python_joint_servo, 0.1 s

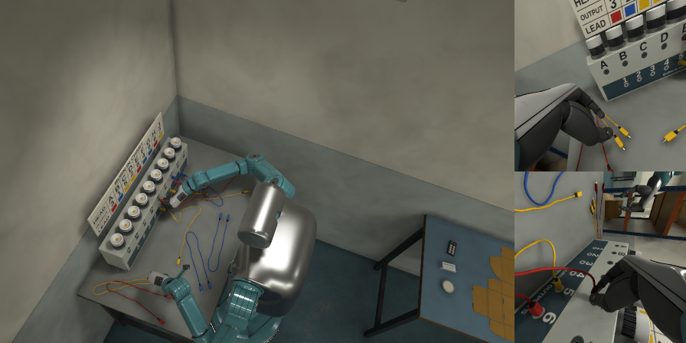R joints 44 45 -53 105 51 -35 -57, 559 -148 147, 77 -2 -64, 2 100 0, 0, tips 17 38 124, 16 59 125, 6 45 63. L joints 6 29 -15 135 18 -82 47, 415 186 136, 9 -31 -94, -99 -15 -5, 12, tips 15 -28 124, 15 -66 125, 6 -44 74. Torso joints 349. Base. Camera 76 561 1726, 6 -55 -83, -94 -31 14
right.servo_j([0.759, 0.785, -0.923, 1.832, 0.884, -0.611, -0.992])
right.gripper.move(0.000)
right.move_thumb(0.017, 0.038, 0.124)
right.move_index(0.016, 0.059, 0.125)
right.move_middle(0.006, 0.045, 0.063)
left.servo_j([0.103, 0.503, -0.259, 2.356, 0.316, -1.426, 0.825])
left.gripper.move(0.012)
left.move_thumb(0.015, -0.028, 0.124)
left.move_index(0.015, -0.066, 0.125)
left.move_middle(0.006, -0.044, 0.074)
torso.move(0.349)
base.move(0.000, 0.000, 0.000)

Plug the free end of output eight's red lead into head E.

right.servo_j([0.787, 0.779, -0.933, 1.786, 0.926, -0.597, -1.032])
right.move_thumb(0.021, 0.069, 0.108)
right.move_index(0.022, 0.028, 0.109)
left.servo_j([0.108, 0.501, -0.262, 2.351, 0.316, -1.426, 0.824])
left.move_index(0.015, -0.066, 0.126)
left.move_middle(0.006, -0.043, 0.074)
